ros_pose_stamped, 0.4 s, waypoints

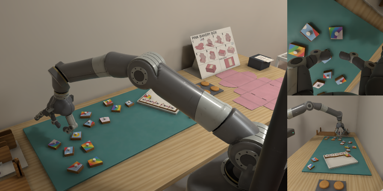R 755 341 83, 11 11 -99, 91 38 14, 21, tips 0 -23 158, 30 124 157, 0 21 160, -30 124 158. Base. Camera -216 596 806, 70 -51 -51, -59 -81 0
pose: {position: {x: 0.7548, y: 0.3414, z: 0.0831}, orientation: {x: 0.549, y: 0.832, z: 0.076, w: 0.013}}
gripper: {position: 0.0207}
thumb: {thumb_x: 0.0000, thumb_y: -0.0234, thumb_z: 0.1579}
index: {index_x: 0.0303, index_y: 0.1244, index_z: 0.1568}
middle: {middle_x: 0.0000, middle_y: 0.0206, middle_z: 0.1603}
ring: {ring_x: -0.0303, ring_y: 0.1235, ring_z: 0.1581}
base: {forward: 0.0000, left: 0.0000, turn_left: 0.000}

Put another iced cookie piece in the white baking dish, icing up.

pose: {position: {x: 0.7491, y: 0.3882, z: 0.0505}, orientation: {x: 0.539, y: 0.838, z: 0.082, w: 0.005}}
gripper: {position: 0.0209}
thumb: {thumb_x: 0.0000, thumb_y: -0.0232, thumb_z: 0.1579}
index: {index_x: 0.0303, index_y: 0.1245, index_z: 0.1567}
middle: {middle_x: 0.0000, middle_y: 0.0205, middle_z: 0.1602}
ring: {ring_x: -0.0303, ring_y: 0.1255, ring_z: 0.1562}
